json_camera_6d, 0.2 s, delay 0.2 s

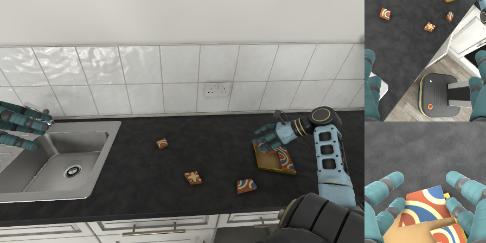R 315 75 671, -63 37 69, 49 -49 72, 48, tips 19 -32 131, 19 32 131, -19 34 131, -19 -33 131. L -299 16 341, 72 35 60, 59 14 -80, 112, tips 19 66 131, 19 -66 131, -19 -66 131, -19 66 131. Base. Camera 519, 0 -82 -58
{"right": {"position": [0.315, 0.075, 0.671], "rotation": [-0.599, -0.790, -0.129, 0.494, -0.492, 0.716], "gripper": 0.048, "thumb": [0.019, -0.032, 0.131], "index": [0.019, 0.032, 0.131], "middle": [-0.019, 0.034, 0.131], "ring": [-0.019, -0.033, 0.131]}, "left": {"position": [-0.299, 0.016, 0.341], "rotation": [0.365, -0.925, 0.107, 0.589, 0.140, -0.796], "gripper": 0.112, "thumb": [0.019, 0.066, 0.131], "index": [0.019, -0.066, 0.131], "middle": [-0.019, -0.066, 0.131], "ring": [-0.019, 0.066, 0.131]}, "base": [0.000, 0.000, 0.000]}

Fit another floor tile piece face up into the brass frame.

{"right": {"position": [0.332, 0.081, 0.684], "rotation": [-0.615, -0.774, -0.148, 0.466, -0.509, 0.724], "gripper": 0.048, "thumb": [0.019, -0.032, 0.131], "index": [0.019, 0.032, 0.131], "middle": [-0.019, 0.017, 0.128], "ring": [-0.019, -0.017, 0.128]}, "left": {"position": [-0.299, 0.016, 0.341], "rotation": [0.364, -0.925, 0.106, 0.589, 0.141, -0.796], "gripper": 0.112, "thumb": [0.019, 0.066, 0.131], "index": [0.019, -0.066, 0.131], "middle": [-0.019, -0.066, 0.131], "ring": [-0.019, 0.066, 0.131]}, "base": [0.000, 0.000, 0.000]}
